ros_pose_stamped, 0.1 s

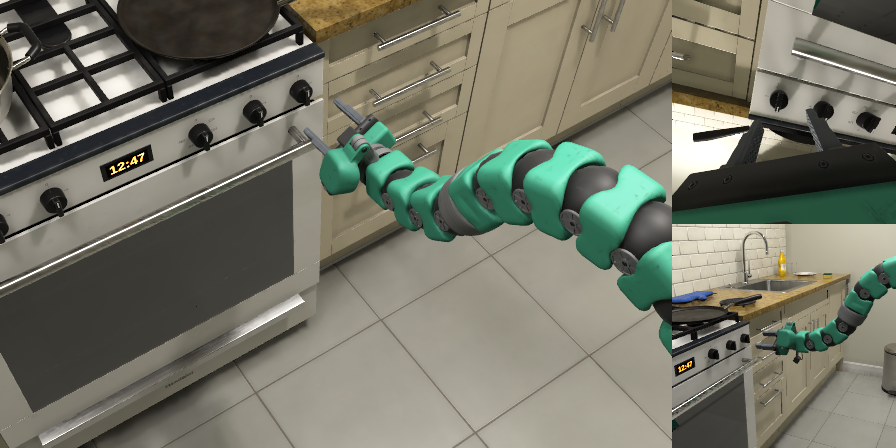R 894 33 840, 100 2 -8, -6 88 -46, 60. Camera 35 640 1870, 50 -37 -78, -57 -82 3
pose: {position: {x: 0.8940, y: 0.0333, z: 0.8403}, orientation: {x: -0.184, y: 0.711, z: -0.155, w: 0.661}}
gripper: {position: 0.0601}

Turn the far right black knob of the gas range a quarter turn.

pose: {position: {x: 0.9071, y: 0.0264, z: 0.8356}, orientation: {x: -0.183, y: 0.684, z: -0.179, w: 0.683}}
